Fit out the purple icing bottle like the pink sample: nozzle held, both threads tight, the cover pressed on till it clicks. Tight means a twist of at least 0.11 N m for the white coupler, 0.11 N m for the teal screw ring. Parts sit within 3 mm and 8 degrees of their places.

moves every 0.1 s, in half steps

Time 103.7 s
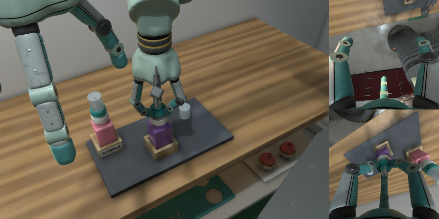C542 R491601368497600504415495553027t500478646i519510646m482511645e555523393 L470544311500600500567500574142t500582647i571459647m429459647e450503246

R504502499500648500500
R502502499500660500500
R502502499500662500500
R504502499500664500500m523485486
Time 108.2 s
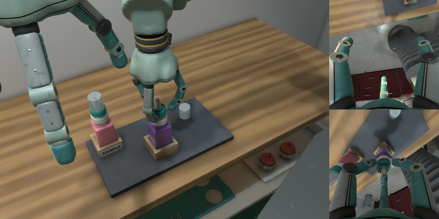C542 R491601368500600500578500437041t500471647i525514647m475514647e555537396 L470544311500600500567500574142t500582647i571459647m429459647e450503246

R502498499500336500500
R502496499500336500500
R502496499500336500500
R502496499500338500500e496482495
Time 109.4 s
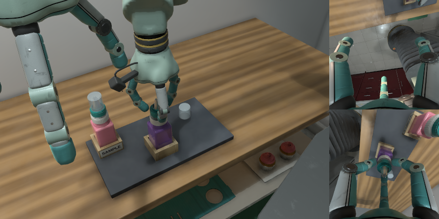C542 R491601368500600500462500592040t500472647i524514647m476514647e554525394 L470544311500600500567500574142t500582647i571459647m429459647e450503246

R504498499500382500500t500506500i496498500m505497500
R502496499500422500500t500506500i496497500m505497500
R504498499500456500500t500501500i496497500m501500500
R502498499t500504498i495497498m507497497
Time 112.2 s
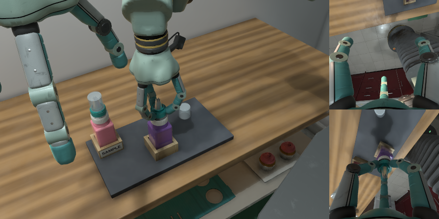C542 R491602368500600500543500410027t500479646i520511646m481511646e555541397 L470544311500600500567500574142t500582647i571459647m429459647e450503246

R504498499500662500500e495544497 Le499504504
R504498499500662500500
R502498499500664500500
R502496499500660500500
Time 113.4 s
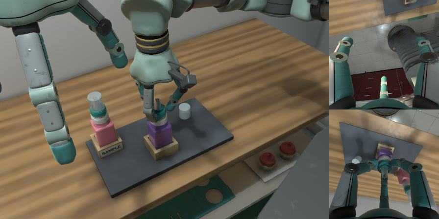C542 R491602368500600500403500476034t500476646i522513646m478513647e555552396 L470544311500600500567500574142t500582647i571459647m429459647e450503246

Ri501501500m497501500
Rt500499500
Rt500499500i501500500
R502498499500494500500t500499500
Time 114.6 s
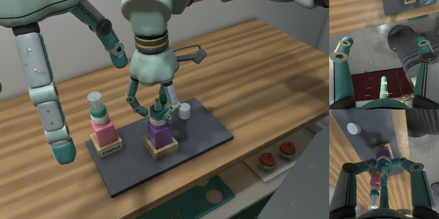C542 R491602368500600500477500403041t500472646i525514646m475514647e555544397 L470544311500600500567500574142t500582647i571459647m429459647e450503246

R502498499500338500500
R504498499500338500500
R504496499500338500500e497476497
R504496499500336500500
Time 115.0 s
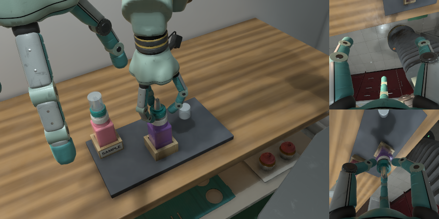C542 R491602368501600500560500420041t500472646i525514646m475514647e555538396 L470544311500600500567500574142t500582647i571459647m429459647e450503246

R502496499498336501500
R502498499500336500500
R502498499500338500500
R502498499500338500500
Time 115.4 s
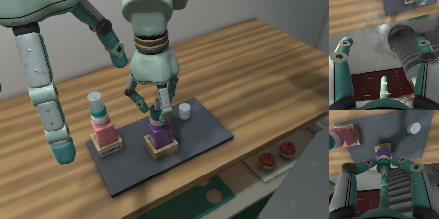C542 R491602368500600500600500495041t500472646i525514646m475514647e555534396 L470544311500600500567500574142t500582647i571459647m429459647e449503246

R504496499500338500500
R504496499498338501500
R504496499498336501500
R502498499500336500500
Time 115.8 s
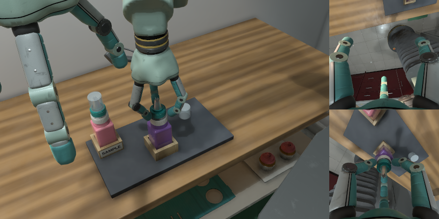C542 R491602368500600500568500574041t500472646i525514646m475514647e555530395 L470544311500600500567500574142t500582647i571459647m429459647e449503246

R502498499500336500500
R502498499500338500500
R502496499500338500500
R502496499500340500500t500504500i497498500m504497500
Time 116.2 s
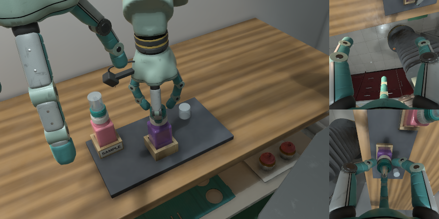C542 R491602368500600500497500600041t500472646i525514646m475514647e554526394 L470544311500600500567500574142t500582647i571459647m429459647e449503246

R504498499500354500500i496498500m505497500
R504498499500378500500t500504500i496498500m505497500
R504498499500418500500t500504500i496498500m505497499
R504498499500454500500t500504500i496498500m505498499
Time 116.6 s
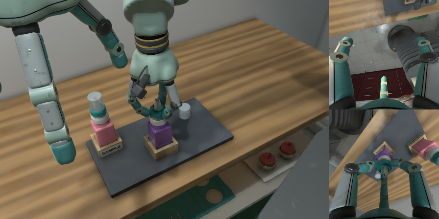C542 R491602368500600500426500567032t500476646i522513647m480511647e554524393 L470544311500600500567500574142t500582647i571459647m429459647e449503246

Rt500499500i499499500m502500499
Rt500507497i490493495m511494495
R502498499t500515493i480487489m521489489
Rt500521489i473484483m527485483
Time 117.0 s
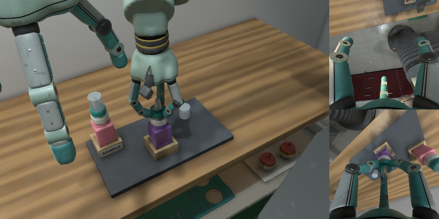C542 R491602368500600500420500560029t500478646i520512646m481510646e554523393 L470544311500600500567500574142t500582647i571459647m429459647e449503246

Ri474485484
R502496499500508500500t500520490
R502496499500544500500
R504496499500586500500
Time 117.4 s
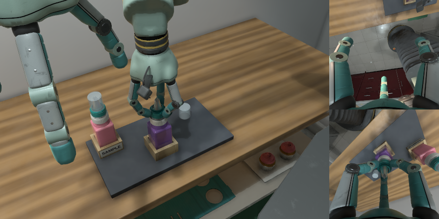C542 R491602368500600500424500565027t500479645i520511646m482510646e554524393 L470544311500600500567500574142t500582647i571459647m429459647e449503246

R504498499500620500500
R504498499500636500500e500528506
R504498499500644500500
R502498499500646500500
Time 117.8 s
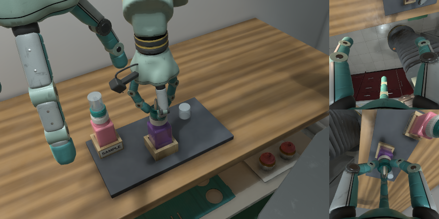C542 R491602368501600500481500598027t500479645i520511646m482510646e554527394 L470544311500600500567500574142t500582647i571459647m429459647e449503246

R502498499500646500500
R502498499500646500500
R502498499501646502500
R502498499501648502500
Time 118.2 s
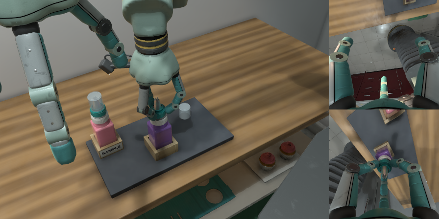C542 R491602368501600500556500583027t500479645i520511646m482510646e555530395 L470544311500600500567500574142t500582647i571459647m429459647e450503246

R503498501500648500500
R504498501500646500500
R504498501500646500500
R504498499500646500500
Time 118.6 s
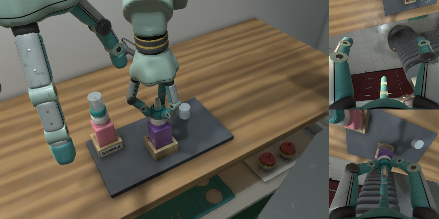C542 R491602368500600500598500518027t500478645i520511646m482510646e555533396 L470544311500600500567500574142t500582647i571459647m429459647e450503246

R504498499500646500500
R504498499500646500500
R504498499502646499500
R502498499502648499500
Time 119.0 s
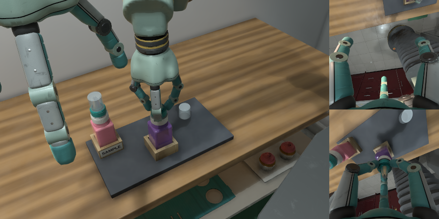C542 R491602368500600500582500443027t500479645i520511646m482510646e555537396 L470544311500600500567500574142t500582647i571459647m429459647e450503246

R502498499500648500500
R502498499500646500500i473486484m524485485
R504498499500646500500
R504498499500642500500
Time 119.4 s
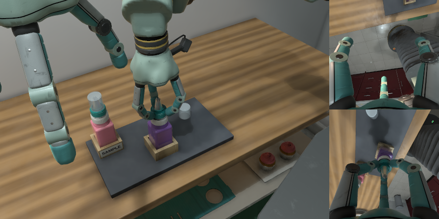C542 R491602368500600500517500402027t500479645i520512646m482510646e555541397 L470544311500600500567500574142t500582647i571459647m429459647e450503246

R504498499500624500500
R504498499500602500500e497532497 Le499502504
R504498499500586500500
R504498499500576500500
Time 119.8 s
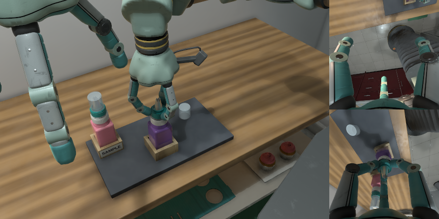C542 R491602368500600500458500409027t500478645i520511646m482510646e555546397 L470544311500600500567500574142t500582647i571459647m429459647e450503246

R504498499500572500500
R504498499500568500500
R504498499500558500500
R504498499500544500500
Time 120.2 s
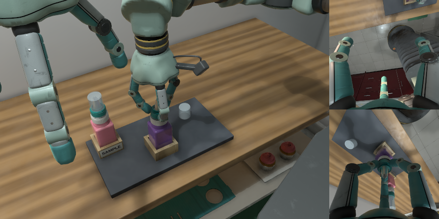C542 R491602368500600500428500431027t500478645i521510646m483511646e555549396 L470544311500600500567500574142t500582647i571459647m429459647e449503246

R504498499500484500500
Ri472489484m523483485
hold
hold
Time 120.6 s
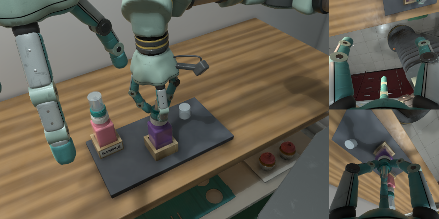C542 R491602368500600500432500427027t500479645i520512646m482510646e555548397 L470544311500600500567500574142t500582647i571459647m429459647e449503246

hold
Rt500510496i486493493m513492494
Rt500499500i500499500m501500500
Rt500498500i501500500m499501500
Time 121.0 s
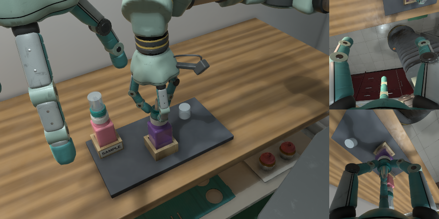C542 R491602368500600500433500426029t500478646i520512646m481510646e555548397 L470544311500600500567500574142t500582647i571459647m429459647e449503246

R502498499t500498500i502501500m498501500
Rt500497500i503502500m498502500
Rt500495500i504502500m496503500
Rt500496500m495504499
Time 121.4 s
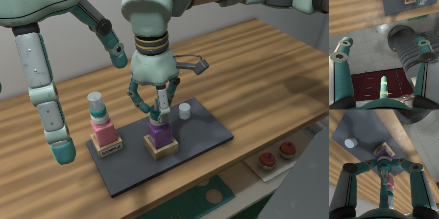C542 R491603368500600500433500426038t500473646i524514646m477513647e555548397 L470544311500600500567500574142t500582647i571459647m429459647e449503247

Rm496503500
Rt500499501m498501500
hold
R502490499
R502476499
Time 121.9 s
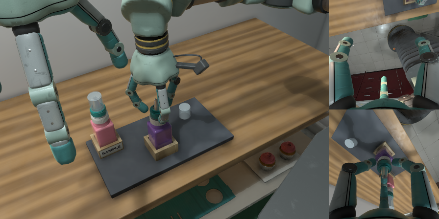C542 R491602368500600500433500426043t500471647i525515646m474515646e555548396 L470544311500600500567500574142t500582647i571459647m429459647e449503247

R504456499t500502499i498499499m502499499
R504434499t500508497i491495497m509495497
R509430508t500503499i497498499m503499499
R516442522t500507498i491495497m509495497
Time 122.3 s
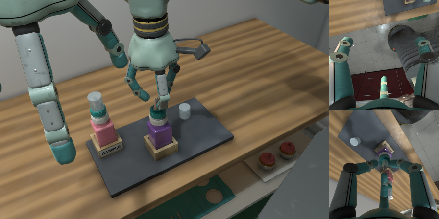C542 R491593369500600500433500426032t500476645i520512645m479512645e555542397 L470544311500600500567500574142t500582647i571459647m429459647e449503247

R528472548t500496502i504502502m497502502
R542506575
R555548596
R564588610
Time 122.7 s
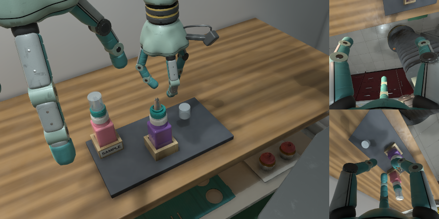C542 R497595380500600500433500426038t500472647i523513647m477513646e563541401 L470544311500600500567500574142t500582647i571459647m429459647e449503246

R562614606
R554628594
R542616568
R526592542
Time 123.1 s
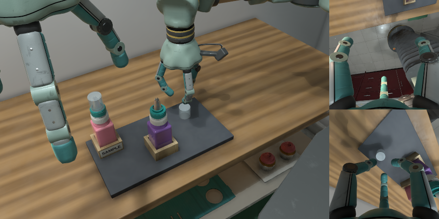C542 R505614395500600499433500426039t500472647i524514647m476514647e574552405 L470544311500600500567500574142t500582647i571459647m429459647e449503246

R514558518
R506530506
hold
hold
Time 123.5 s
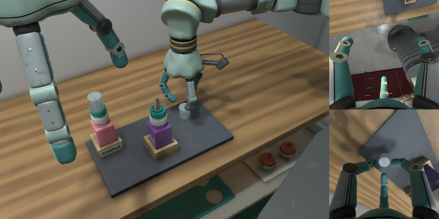C542 R506620396500600500433500426039t500472647i524514647m476514647e576557405 L470544311500600500567500574142t500582647i571459647m429459647e449503246

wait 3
R501498497
hold
R499498496
hold
hold
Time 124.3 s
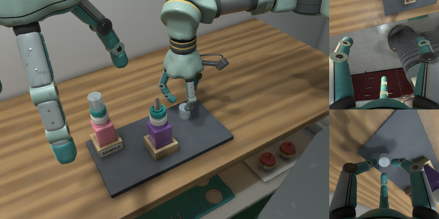C542 R506620396500600500433500426039t500472647i524514647m476514647e576557405 L470544311500600500567500574142t500582647i571459647m429459647e449503247

hold
hold
R504512499
R506526498500502500500
R508534497
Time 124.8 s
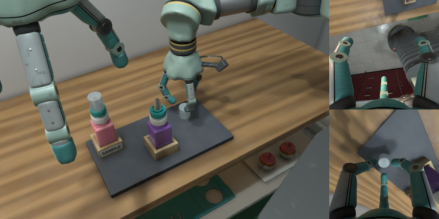C542 R506622396500600500433500426039t500472647i524514647m476514647e576558405 L470544311500600500567500574142t500582647i571459647m429459647e449503247

R506530498
R505522496
R503516497
R501510497
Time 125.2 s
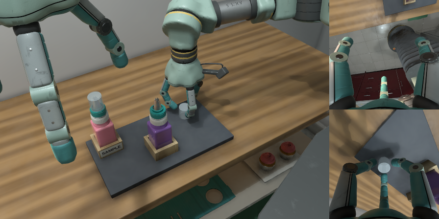C542 R506626396500600500432500427039t500472647i524514647m476514647e576561405 L470544311500600500567500574142t500582647i571459647m429459647e449503247

hold
hold
Rt500505500i496498500m504498500
Rt500509500i493496500m507496500
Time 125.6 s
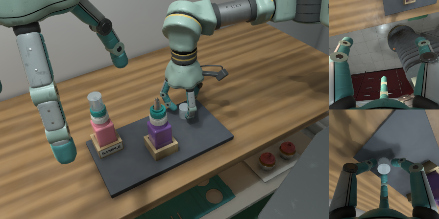C542 R506627396500600500432500427038t500473647i523513647m477513647e576561405 L470544311500600500567500574142t500582647i571459647m429459647e449503247

Rt500506498i493496498m507496498
Rt500503500i498499500m502499500
Rt500504498i495497498m505497498
Rt500512496i487492494m513493494
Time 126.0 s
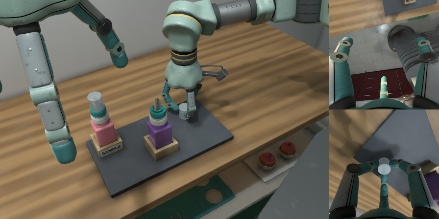C542 R506627396500600500432500427027t500479647i519511647m481511646e576561405 L470544311500600500567500574142t500582647i571459647m429459647e449503247

Rt500518491i478487487m522487487
Rt500519491i477486486m524487486
Rm523487486
hold
hold
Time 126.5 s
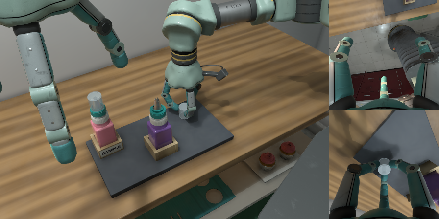C542 R506627396500600500432500427023t500481646i517510646m482510646e576561405 L470544311500600500567500574142t500582647i571459647m429459647e449503247

R502482499
R501462497
R499426492
R494392481
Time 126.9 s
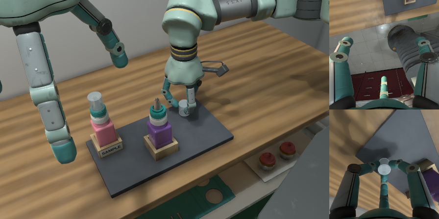C542 R506624396500600500432500427023t500481646i517510646m482510646e576559405 L470544311500600500567500574142t500582647i571459647m429459647e449503247

R481360460
R469342437
R454338412500500500500
R447348397
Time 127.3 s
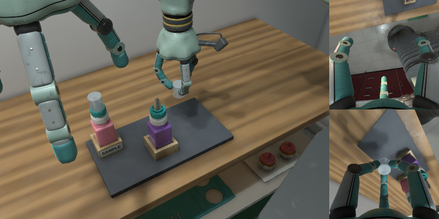C542 R503603390500600500432500427023t500481646i517510646m482510646e570545404 L470544311500600500567500574142t500582647i571459647m429459647e449503247

R445380392
R449414397
R460450418
R472474442
